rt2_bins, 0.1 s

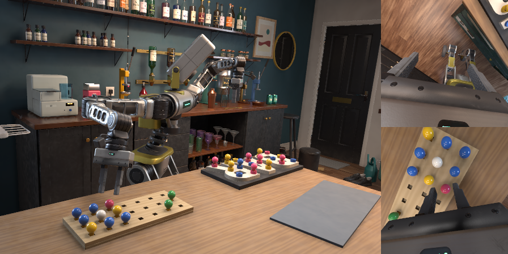R 126 -732 83, 6 -37 -93, -99 -15 0, 37. L 314 254 283, 0 0 -100, 0 -100 0, 110. Base. Camera 619 -1512 473, -30 93 -20, 95 31 6

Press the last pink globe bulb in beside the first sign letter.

0 128 128 128 128 128 128 170 128 128 128 128 128 128 0 128 128 128
